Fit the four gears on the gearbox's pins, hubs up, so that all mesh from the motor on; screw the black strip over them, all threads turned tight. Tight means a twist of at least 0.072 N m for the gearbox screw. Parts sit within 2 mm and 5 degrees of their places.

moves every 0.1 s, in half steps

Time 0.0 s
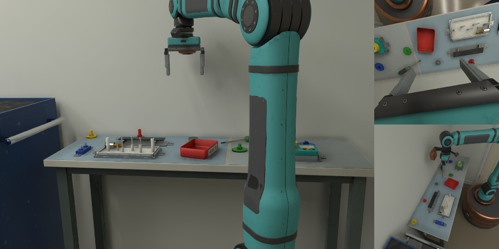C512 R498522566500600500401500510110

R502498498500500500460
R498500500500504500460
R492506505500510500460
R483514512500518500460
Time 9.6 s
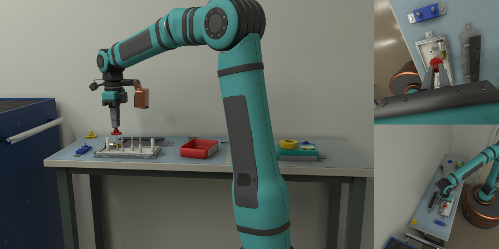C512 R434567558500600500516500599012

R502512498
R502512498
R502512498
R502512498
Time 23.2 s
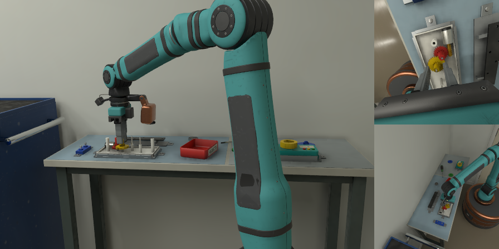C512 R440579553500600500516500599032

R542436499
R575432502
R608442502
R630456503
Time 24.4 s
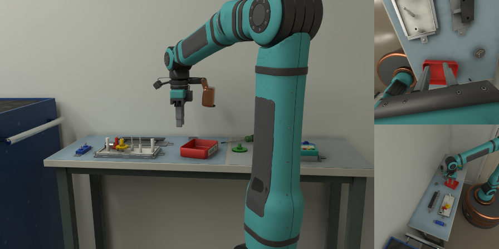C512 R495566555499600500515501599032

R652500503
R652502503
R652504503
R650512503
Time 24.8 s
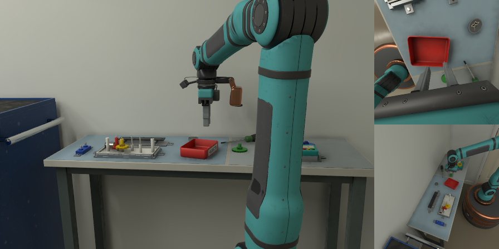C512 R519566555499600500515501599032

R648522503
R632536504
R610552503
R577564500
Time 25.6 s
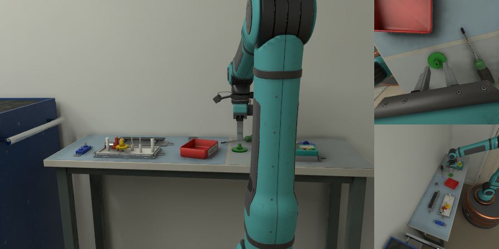C512 R546581556500600500515501599032

hold
hold
hold
hold
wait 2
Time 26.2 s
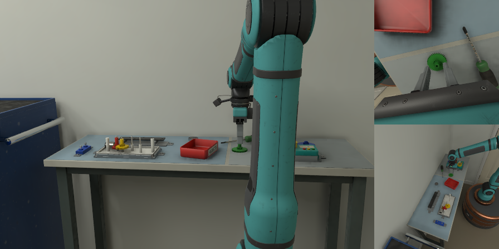C512 R546583556500600500516500599032

hold
R500500500
hold
hold
R500498498
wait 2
R500506498
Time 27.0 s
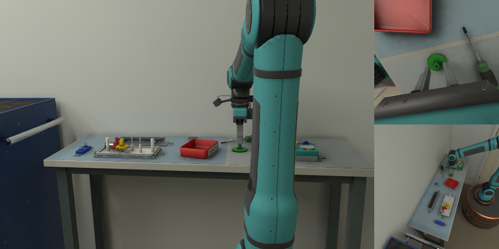C512 R546583556500600500516500599032

R498516498
R498520498
R498518498
hold
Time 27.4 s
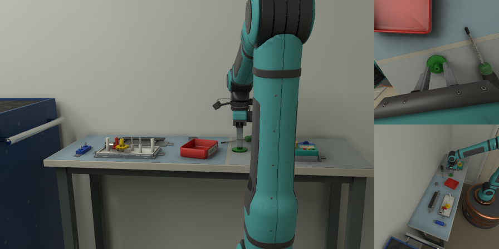C512 R546587556500600500516500599032

hold
hold
R500498500500500500468
hold
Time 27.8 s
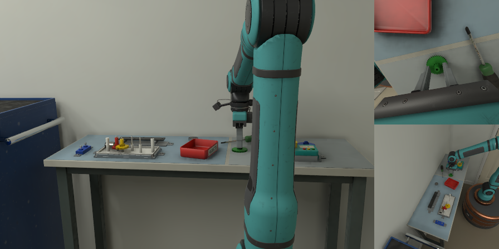C512 R546587556500600500516500599019

hold
hold
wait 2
R502482498
R502464498
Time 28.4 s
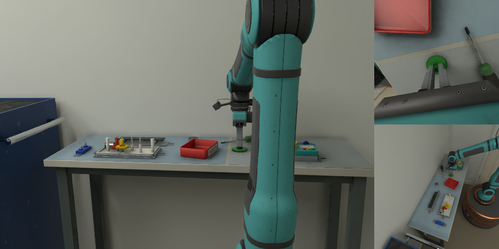C512 R546586556500600500516500599011

R500434498
R496412499
R479398497
R457396497
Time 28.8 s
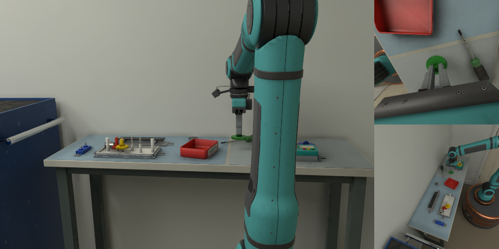C512 R544573556500600500516500599011

R423412498
R392432499500498502500
R370456498500496502500
R360472498
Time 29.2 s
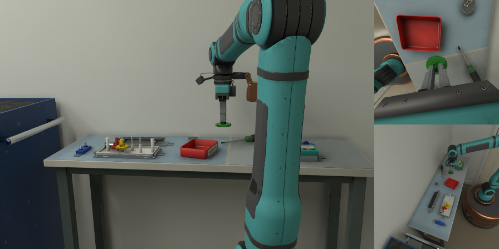C512 R528563556501600500515500599011

R356486497
R354494497500498502500
R354498497
R354500496500496502500
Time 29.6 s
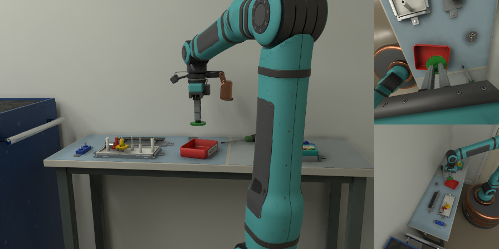C512 R505561556501600500514500599011

R354500498
R352500498
R352500497500498502500
R352500496500498502500
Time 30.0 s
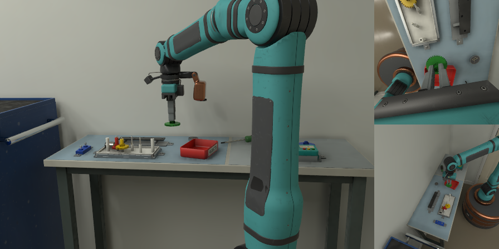C512 R482561556501600500512500599011

R354504496500496502500
R359506497
R367512497
R381518499500498502500
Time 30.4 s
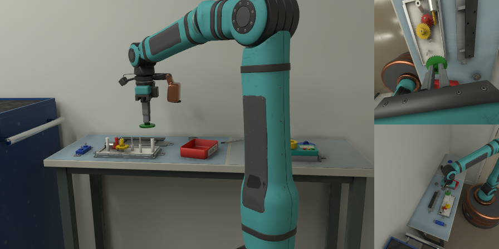C512 R460563556501600500511500599011

R403526498
R429532497
R456530499
R480526498
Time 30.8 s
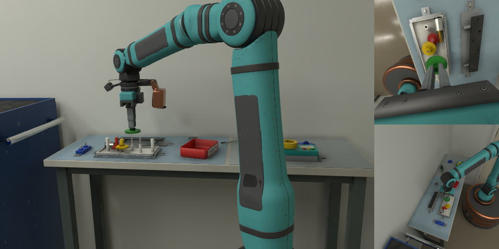C512 R449567556500600500510500599011

R492516499
hold
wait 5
R504496498
hold
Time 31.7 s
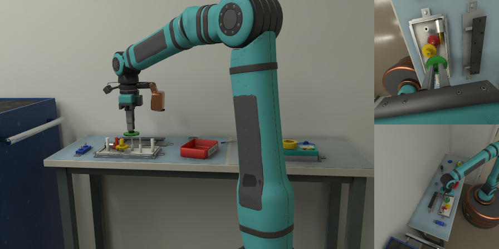C512 R448569556500600500510500599011

hold
hold
hold
R502498498
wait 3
R500498498
R500502498
R500506498
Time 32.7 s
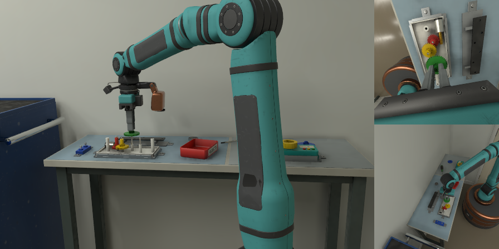C512 R448569556500600500510500599011

R500510498
R502512498
R502512498
R502512498
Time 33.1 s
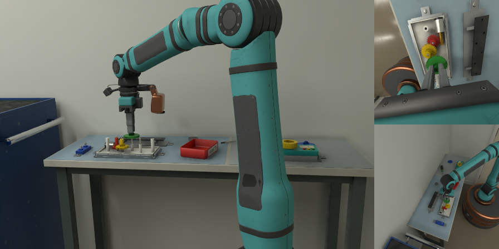C512 R448572556500600500510500599011

R502512500
R502512498
R502512498
R502512498
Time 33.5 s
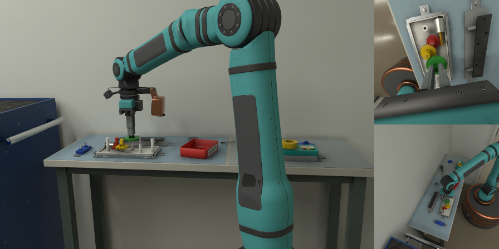C512 R448574556500600500510500599011

R502512498
R502512498
R502512498
R502512498
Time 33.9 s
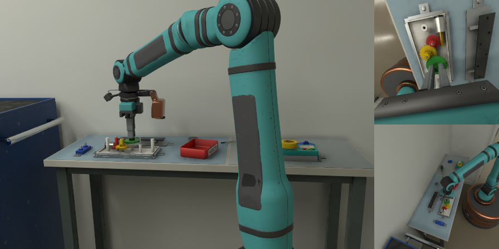C512 R448576556500600500510500599011

R502512498
R502512498
R502508498
hold
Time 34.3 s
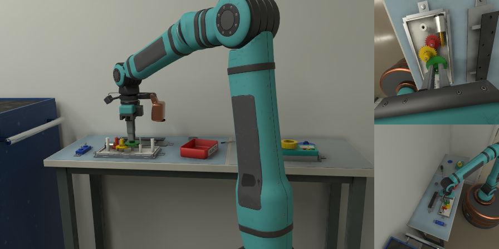C512 R448579556500600500510500599011

hold
hold
R500500498498500500521
hold
hold
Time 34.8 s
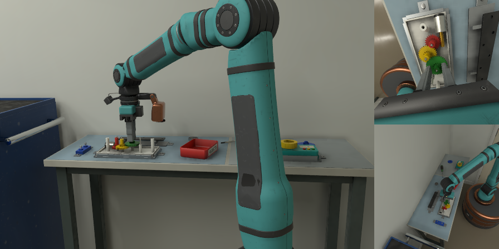C512 R448579556500600500510500599032

hold
R504488500
R504474500
R518454500
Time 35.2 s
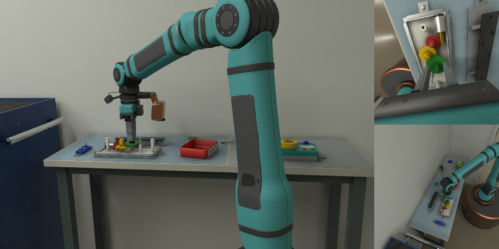C512 R448577556500600499510501599032

R542436500
R575434503502500500503
R607442503
R631458507
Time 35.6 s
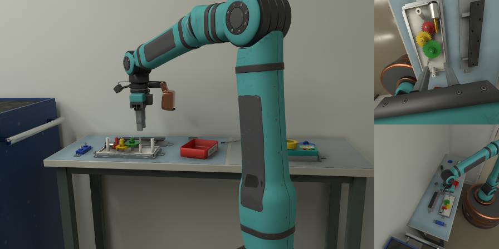C512 R460568557500600500510500599035

R643474506500502500500
R647486507
R649492507
R650496508500502498500
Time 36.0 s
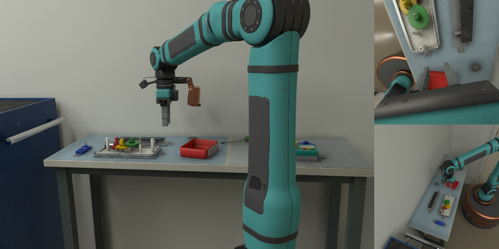C512 R483566558499600500511500599035

R652496508
R652498508
R652498507502502498500
R652498507
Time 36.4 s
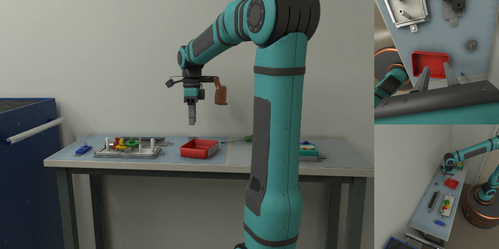C512 R506566560499600500512500599035

R650498507500502498500
R650498507500502498500
R650500506
R652498508
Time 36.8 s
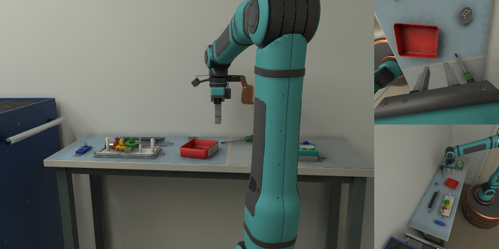C512 R530566561499600500512501599035

R652498507500502498500
R650498509
R650500507
R650500509502502498500
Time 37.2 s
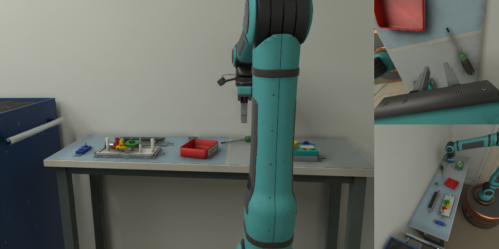C512 R553566563499600499513501599035

R650500507
R650498508
R650498508500502498500
R651502510
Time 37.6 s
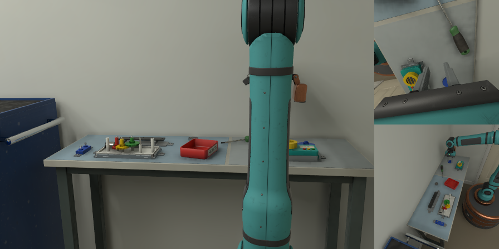C512 R576566564499600500514500599035

R651506509500502498500
R647516507
R643530508500502498500
R622546506
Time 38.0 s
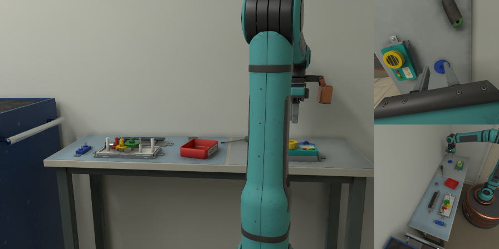C512 R599569565499600500515500599035

R596564506
R561572503
R533574501
R512564498
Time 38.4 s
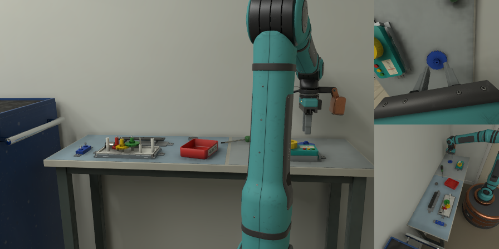C512 R609580566499600499515501599035

R504548499
R500530500
hold
R498504498
